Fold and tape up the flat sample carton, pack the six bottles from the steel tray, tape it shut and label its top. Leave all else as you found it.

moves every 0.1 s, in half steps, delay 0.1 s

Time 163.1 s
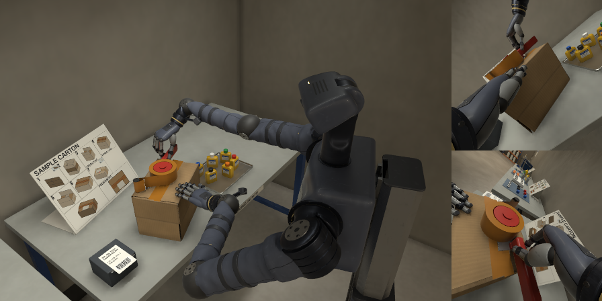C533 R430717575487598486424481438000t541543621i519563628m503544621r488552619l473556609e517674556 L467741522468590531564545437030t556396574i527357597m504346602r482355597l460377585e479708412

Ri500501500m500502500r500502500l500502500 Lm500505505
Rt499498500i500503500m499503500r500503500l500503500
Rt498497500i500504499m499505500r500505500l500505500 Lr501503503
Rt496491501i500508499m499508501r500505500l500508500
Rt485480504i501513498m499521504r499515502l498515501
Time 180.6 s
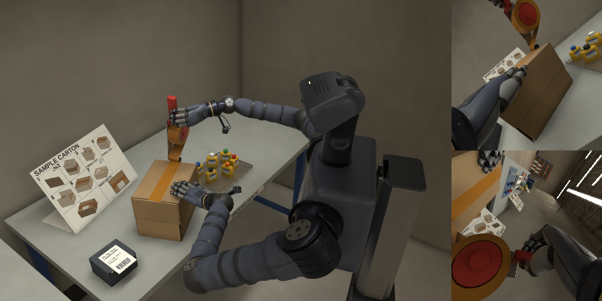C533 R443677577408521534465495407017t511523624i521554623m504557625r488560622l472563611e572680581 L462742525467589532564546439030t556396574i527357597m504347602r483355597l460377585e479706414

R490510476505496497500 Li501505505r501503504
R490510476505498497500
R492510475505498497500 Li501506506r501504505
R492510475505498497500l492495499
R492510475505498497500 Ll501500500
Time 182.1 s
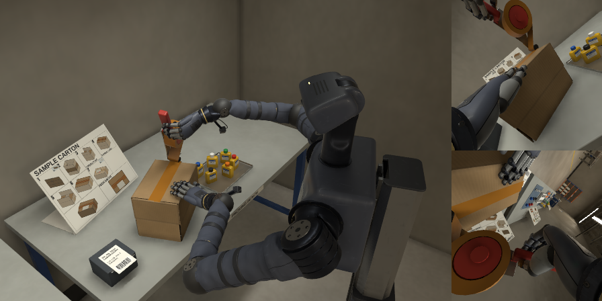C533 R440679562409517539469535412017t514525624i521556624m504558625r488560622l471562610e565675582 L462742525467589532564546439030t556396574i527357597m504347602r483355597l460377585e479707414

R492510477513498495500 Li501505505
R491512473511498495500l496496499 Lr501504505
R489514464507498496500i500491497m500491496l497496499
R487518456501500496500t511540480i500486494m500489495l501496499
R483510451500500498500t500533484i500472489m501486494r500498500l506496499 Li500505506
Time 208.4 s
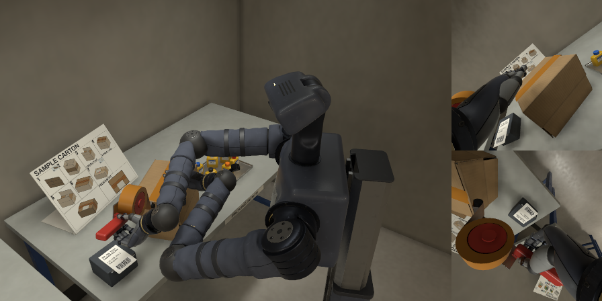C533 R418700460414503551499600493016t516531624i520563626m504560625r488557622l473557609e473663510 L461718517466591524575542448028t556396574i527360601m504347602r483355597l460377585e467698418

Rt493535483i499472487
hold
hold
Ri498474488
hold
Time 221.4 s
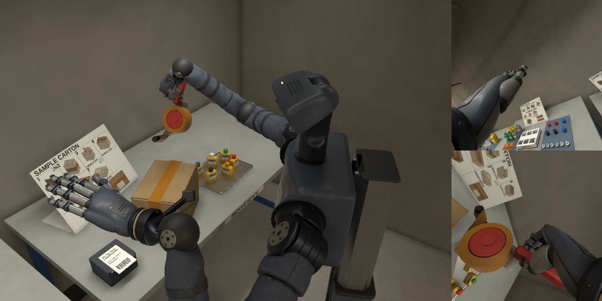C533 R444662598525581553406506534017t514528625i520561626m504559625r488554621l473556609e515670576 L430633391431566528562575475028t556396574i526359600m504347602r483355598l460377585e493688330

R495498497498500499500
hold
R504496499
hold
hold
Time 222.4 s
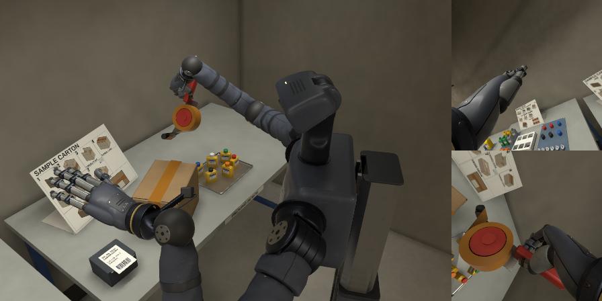C533 R458663604529582550409507541017t514528625i520561626m504559625r487554621l473556609e525670577 L430634399433567533560574471029t556396574i526359600m504347602r483355598l460377585e490687333

B461501447
R505494495 B456502440
B454502431
L504498499 B452502428
R504496499 B452502427
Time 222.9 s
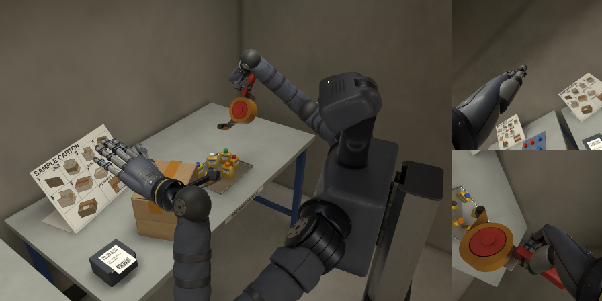C533 R521663618540582542421508561017t514528625i520561626m504559625r487554621l473556609e576670576 L445634425443567548552574458029t556396574i526359600m504347602r483355598l460377585e487687346

B453502428
B456502431
B460502438
B466501446
R493498498 B473501457
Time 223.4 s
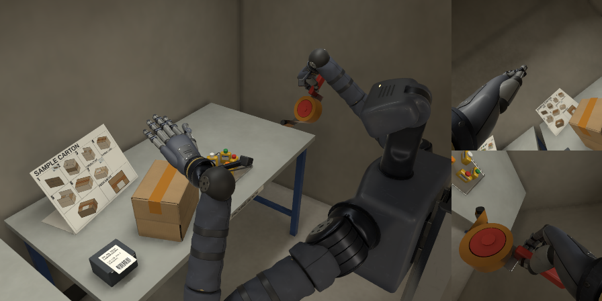C533 R589663615549582530439507579017t514528625i520561626m504559625r487554621l473556609e633670561 L467634448456567561539575446029t556396574i526359600m504347602r483355598l460377585e486687362

L493502498 B481500469
R492498500 B489500482
R490498501 B498500492
R490498501 L493504498 B507500496
Rt503538483i500473487m500497499 B517500495
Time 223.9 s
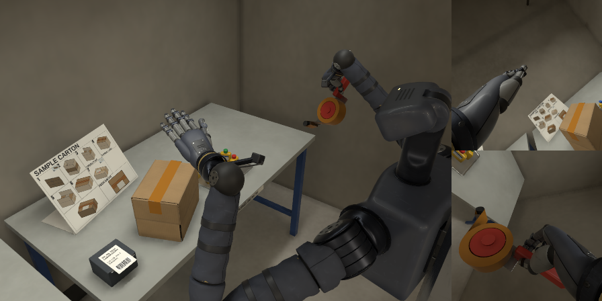C533 R608662611551582527445507583017t514528625i520561626m504559625r487554621l473556609e651670551 L473633453461566564535575443029t556396574i526359600m504347602r483355598l460377585e488687367

L497502503 B527500491
B536499488
B544499487
B551499489
B558499490
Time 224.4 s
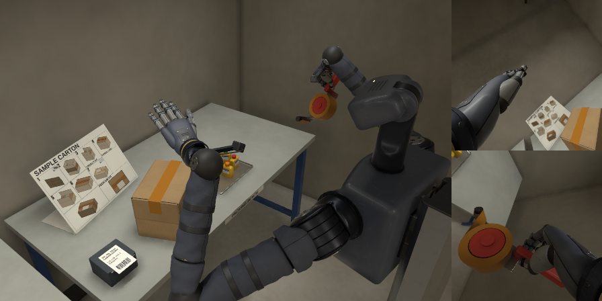C533 R600663625552582525447507584017t514528625i521561626m504559625r487554621l473556609e644670562 L462634470463567565533575442029t556396574i526359600m504347602r483355598l460377585e476688381

B563499489
B567499489
B569499488
B570499488
B570499488
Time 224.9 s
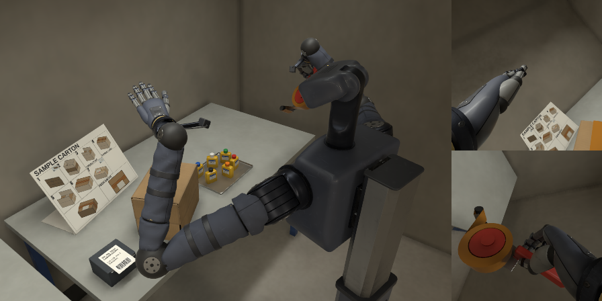C533 R586663651553582523451508587017t514528625i521561626m504559625r487554621l473556609e627670585 L441634503466567566531574441029t556396574i526359600m504347602r483355598l460377585e452688412

B568499489
B564499489
B560499491
B554499492
B547499493
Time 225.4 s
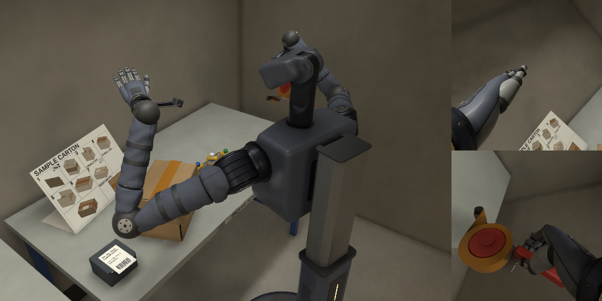C533 R572663678554582521454508589017t514528625i521561626m504559625r487554621l473556609e611670611 L421634536469567567529574440029t556396574i526359600m504347602r483355598l460377585e428688445

B538499494
B530500496
Rt504538483 B520500498
B510500499
B503500502
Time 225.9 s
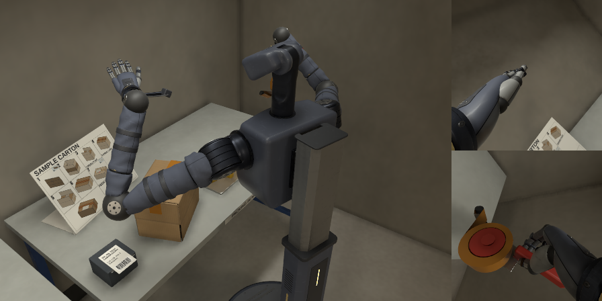C533 R566663691554582519456508590017t515528625i521561626m504559625r487554621l473556609e602670625 L412634552470567568527574439029t556396574i526358600m504347602r483355598l460377585e416688463

B500500511
B499500523
R495496497 B500500536
R491496498 L493502498 B500500546
R491496498 B500500555
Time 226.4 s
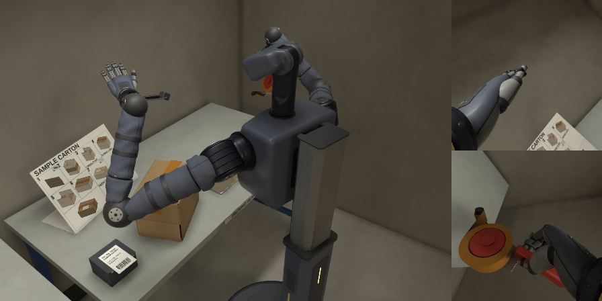C533 R551663692552582524449507586017t515528625i521561626m504559625r487554621l473556609e594670629 L409634541464567565532575441029t556396574i526358600m504347602r483355598l460377585e418688456

L499500494 B500500563
B500500570
R499496496 B500500575
B500500578
R497496497 B500500580
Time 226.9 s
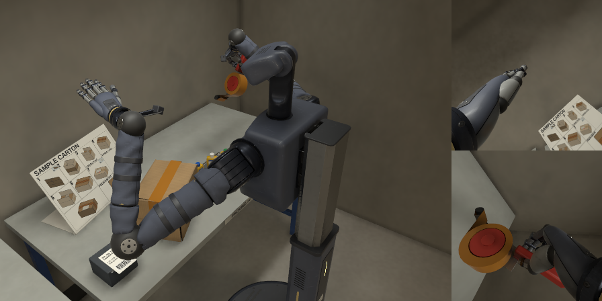C533 R502663687545582536430508571017t515528625i521561626m504559625r487554621l473556609e561670636 L402634505449567555545575451029t556396574i526358599m504347602r483355598l460377585e432688426

B500500579
Li501498497 B500500578
L503498497 B500500574
B501500569
B501500561
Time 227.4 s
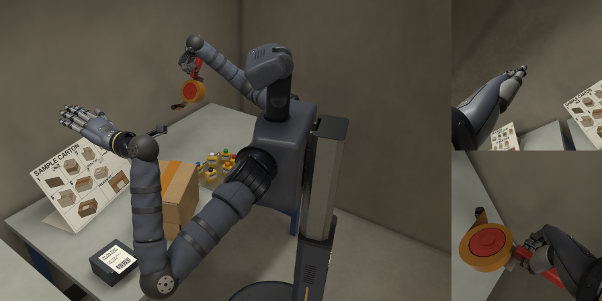C533 R450663666533582547412508548017t515528625i521561626m504559625r487554621l473556609e521670634 L407634463436567538557575466029t556396574i527359600m504347602r483355598l460377585e458688396

R502498501 B500500553
L500500502 B500500543
B500500533
R504496501 B500500522
B500500510
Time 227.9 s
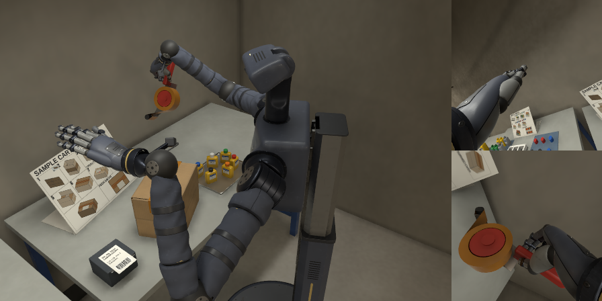C533 R424663648524582552406508532017t515528625i521561626m504559625r487554621l473556609e496670628 L414634440430567527562575476029t556396574i527359600m504347602r483355598l460377585e478688382

R505498503 L501498504
hold
hold
L501500498
hold
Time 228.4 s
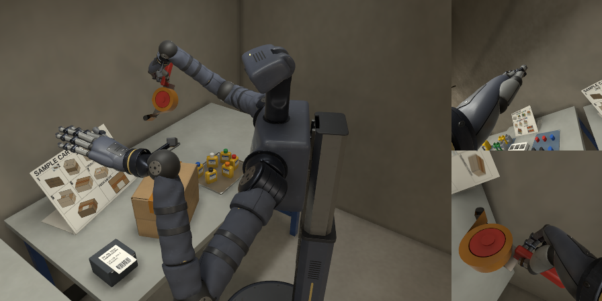C533 R423663647524582552405508531017t515528625i521561626m504559625r487554621l473556609e495670627 L415634440430567526563574477029t556396574i527359600m504347602r483355598l460377585e480687381

hold
hold
hold
R502500500 L502502500
R501510498e500512500 L501514498e500514500
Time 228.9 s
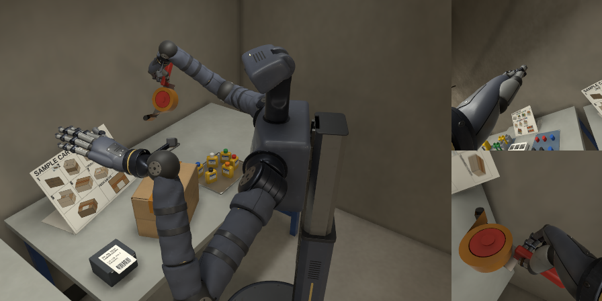C533 R423663647524582552405508532017t515528625i521561626m504559625r487554621l473556609e495670627 L415634440430567526563575477029t556396574i527359600m504347602r483355598l460377585e480687381

R501526498e498530499 L501530498e500530500
R500542498e500542498 L500544500e500544500
R500550498e502546501 L500552500e504552501
R500550500e502546501 L502552500e504552501
R502542500e500544500 L501544498e500546500
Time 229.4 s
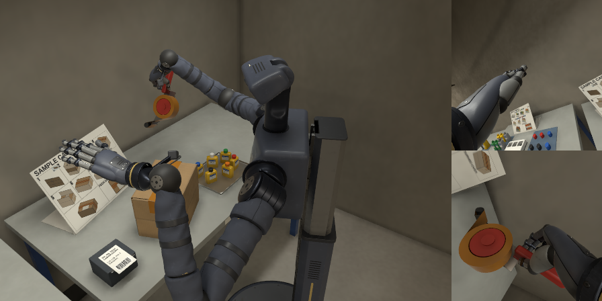C533 R423673647524582552405508532017t515528625i521561626m504559625r487554621l473556609e495678627 L415644440430567526563575477029t556396574i527359600m504347602r483355598l460377585e480696381

R501538498e498542499 L501542498e498542500
R501530498e495538497 L501536498e496534499
R500518498e493526498 L502520500e495520497
hold
hold
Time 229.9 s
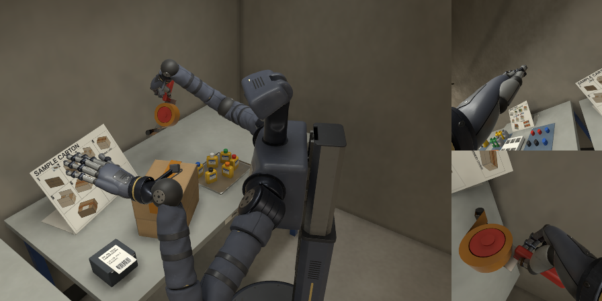C533 R423682647524582552405508532017t515528625i521561626m504559625r487554621l473556609e495689627 L415653440430567526563574477029t556396574i527359600m504347602r483355598l460377585e480706381

hold
hold
Li500500499
Lt504502502i499502502m500501501
Lt520521514i498510510m500508508r500503503
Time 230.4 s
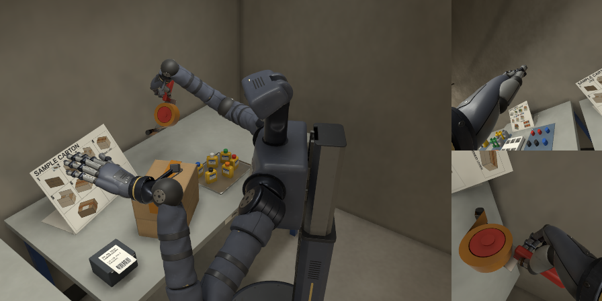C533 R423682647524582552405508532016t515528625i521561626m504559625r487554621l473556609e495689627 L415653440430567526563575477028t556397574i527360601m504347602r483355598l460377585e480706381

Lt520550532i496520516m500521516r502512511l502504505
Lt497578545i496528518m499533518r503523518l506509510
L500500498t453592538i497521512m499535514r504524516l510516515
Lt445567521i498515507m500526508r503525513l509512511
Lt456539504m500514504r502517507l505506505
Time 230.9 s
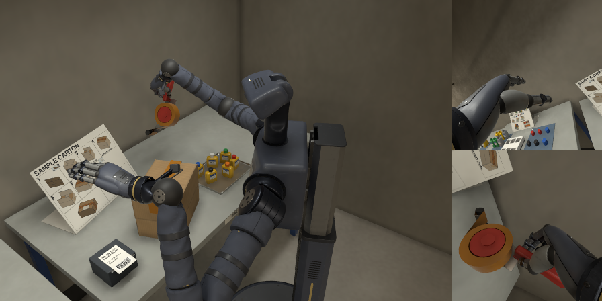C533 R423682647524582552405508532016t515528625i521561626m504559625r487554621l473556609e495689627 L415653440430567526563575477083t548485625i522390622m504384623r486379616l468388597e480706381

Lt479518497l503505504
hold
R501500498 L499506511501500496500t496496500i500509501m500507500r500507500l501506504
R501510498 L485522545506502482500t498495501m500511500r500511500l501508504
R500522500500498502500t502538484i499474488m499497499 L472536577509504471500t499490501i500513501m500512500r500512500l500508504
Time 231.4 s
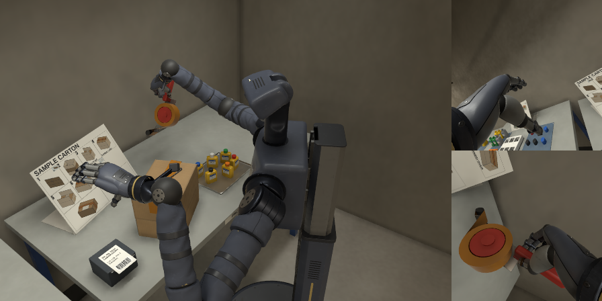C533 R423682647524582552405507531016t515528625i521561626m504559625r487554621l473556609e495689627 L414654442432568527565573477095t516508624i521399625m504397625r488396622l472397603e479706381

R499528502 L465544591510504465500t500488500i500513500m500512500r500512500l501507503e428480549
R498528500499498502500 L468548593510502465500t500489500i500513500m500512500r500512500l500506503e424496565
R498526499 L475554589510504466500t500490500i500512500m500512500r500512500l500512503e438506565
R500526498500498500500 L482560583511506470500t500489500i500505500m500512500r500512500l500511502
R500524498 L489564577513506476500t500490500i500505500m500505500r500505500
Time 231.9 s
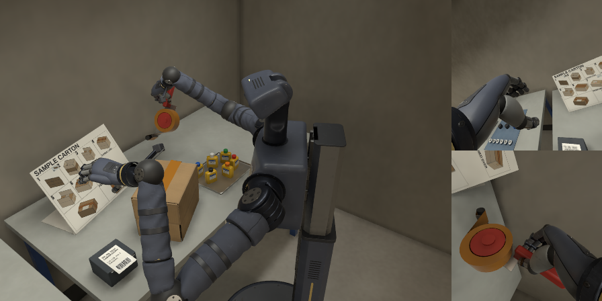C533 R423690648522582553405506530016t515528625i520561626m503559625r487554621l473556609e498693628 L407668466458583536584551480061t515493625i521418625m504416625r488416621l472412609e463703393

R500524498500498502500 L494570574512508482500t500501500i500501500r500504500l500505500
R500524498500500502500 L499576570511510487500t500492499i500508499m500503499
R500526498 L506582564513510486500t500498500i500502500m500503500
R499526496500502498500 L515588558513508486500t500489499i500505500m500503500
R499524496 L521592550516508490500t500501500i500498500m500500501
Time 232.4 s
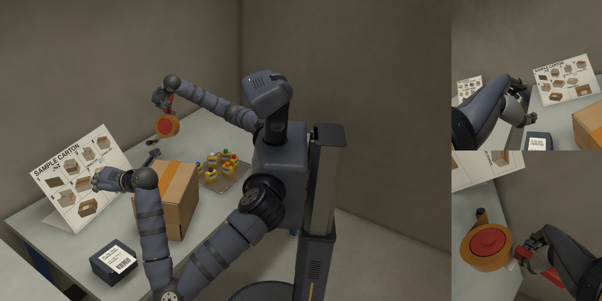C533 R422698648521581554405505530016t515528625i520561626m503559625r487554621l473556609e501697629 L407688486475584548589539478045t515483624i521424625m504422625r488421621l472419609e460714404

R498524499500502500500 L524592539524510498500
R500524500500502500500 L528592530532510502500t500504500i500498500
R500524498 L535594524534508504500
R500524498 L540596521534508504500m500500499
R500526500498500499500 L540600519534510504500
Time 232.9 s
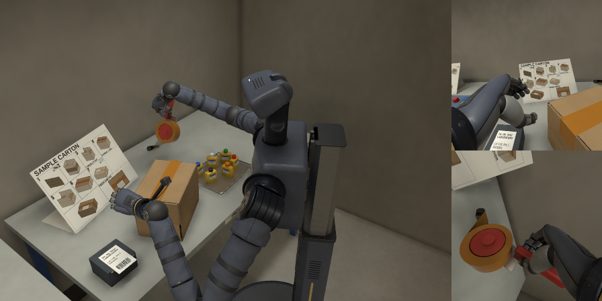C533 R422705647523581554405506531016t515529625i520561626m503559625r487554621l473556609e503700629 L415713496481570569588543481047t515484624i521423625m504422626r488421621l472419609e480735404

R503528503 L540602519534510506500
R503528503498500499500 L542604520534508506500
R503532505496500501500 L537592517532508504500
R504538509494500501500t501537483 L525562510521506501500
R505546511490500502500 L511530503511502501500
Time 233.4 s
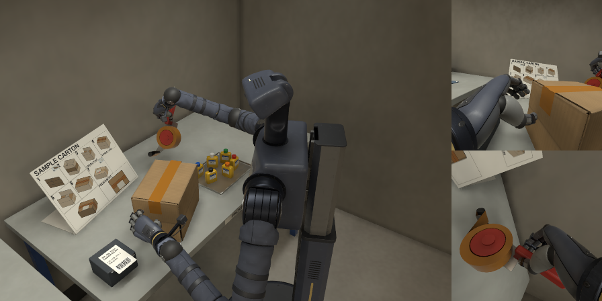C533 R422714649523582552405507531016t515529625i520561626m503559625r487554621l473556609e505703629 L425738502485546587585551488047t515484624i521423625m504422625r488421621l472419609e506744400

R505550513489500505500
R508554516489500505500
R510556522485500506500
R514556530479500507500
R516556539472500511500
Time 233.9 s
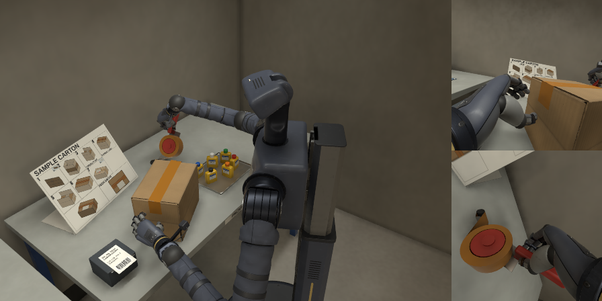C533 R424729653520588542405507530016t515529625i520561626m503559625r487554621l473556609e513707630 L426740502485543589585552489047t515484624i521423625m504422625r488421621l472419609e507743399

R520556545466500513500
R520558547464500513500e542500510
R520560545464500513500
R517558541464500513500
R516558537464500513500
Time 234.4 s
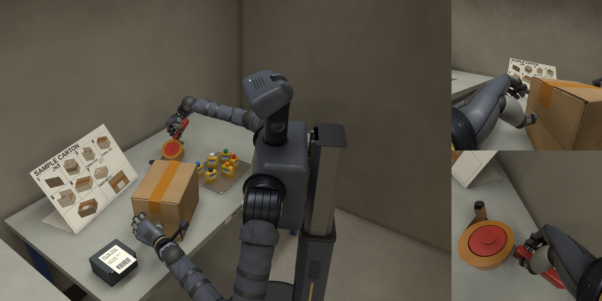C533 R428745664508599513404504528017t514528625i520561626m503559626r487554621l473556609e523708632 L426739502485543589585552489047t515484624i521423625m504422625r488421621l472419609e507744399

R515556533466500513500
R513554528468500512500
R509550520471500509500
R506546517475500508500
R506542515479500507500
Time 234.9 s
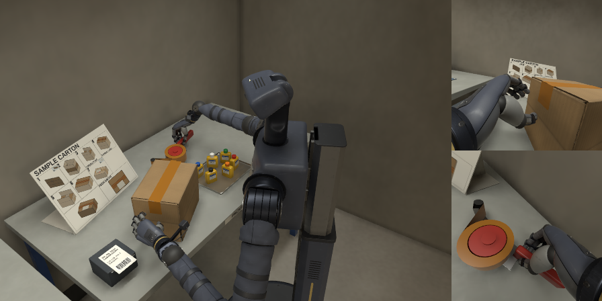C533 R431760671496598482404501528017t514528625i520561626m503559626r487555621l473556609e522713630 L426739502485544589585552489047t515484624i521423625m504422625r488421621l472419609e507744399

R507536511481500507500
R503520505
R502506501498498499500
hold
hold
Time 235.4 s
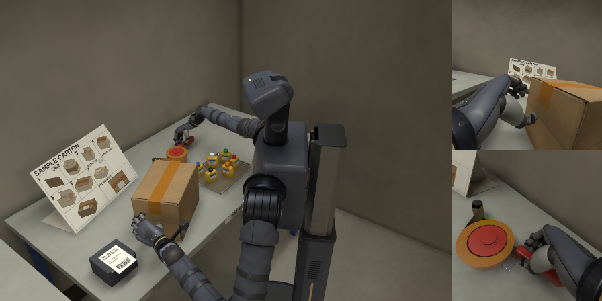C533 R431766672491595471404500528016t514529624i520561626m503559626r487555621l473556609e516715628 L426739502485543589585552489047t515484624i521423625m504422625r488421621l472419609e507744399

hold
L500500500
L498500500
hold
hold
R500500500500500500500
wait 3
Rr501493497
